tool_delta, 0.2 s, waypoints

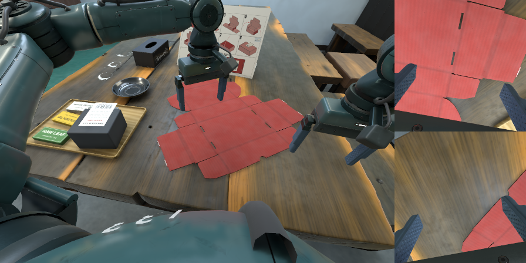R 274 292 213, 0 100 0, -96 0 29, 104. L 13 279 385, -1 100 -1, -91 -1 -41, 110. Base. Head 18 47. Camera 418, 0 73 69, 100 0 0

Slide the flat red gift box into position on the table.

R442523520500500489487 L499500526500501500480 B499500500
